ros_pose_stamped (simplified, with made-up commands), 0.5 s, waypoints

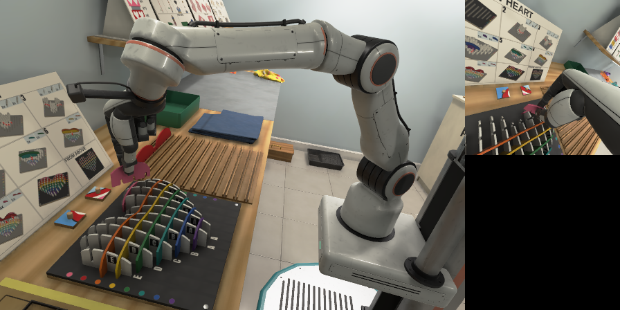R 667 306 970, 0 -2 -100, 76 -65 1, 0, tips 21 56 176, 23 76 178, 9 65 90, -14 60 79, -31 60 73. Base. Camera 344 783 1302, 17 -87 -46, -96 -25 12
pose: {position: {x: 0.6674, y: 0.3064, z: 0.9701}, orientation: {x: 0.910, y: 0.415, z: -0.005, w: 0.009}}
gripper: {position: 0.0000}
thumb: {thumb_x: 0.0212, thumb_y: 0.0559, thumb_z: 0.1755}
index: {index_x: 0.0233, index_y: 0.0757, index_z: 0.1777}
middle: {middle_x: 0.0092, middle_y: 0.0646, middle_z: 0.0895}
ring: {ring_x: -0.0142, ring_y: 0.0603, ring_z: 0.0795}
little: {little_x: -0.0314, little_y: 0.0596, little_z: 0.0726}
base: {forward: 0.0000, left: 0.0000, turn_left: 0.000}

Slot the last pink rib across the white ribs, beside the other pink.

pose: {position: {x: 0.6741, y: 0.3680, z: 0.9680}, orientation: {x: 0.826, y: 0.563, z: 0.013, w: 0.020}}
thumb: {thumb_x: 0.0224, thumb_y: 0.0674, thumb_z: 0.1718}
index: {index_x: 0.0253, index_y: 0.0632, index_z: 0.1725}
middle: {middle_x: 0.0092, middle_y: 0.0645, middle_z: 0.0892}
ring: {ring_x: -0.0145, ring_y: 0.0603, ring_z: 0.0797}
little: {little_x: -0.0309, little_y: 0.0596, little_z: 0.0726}
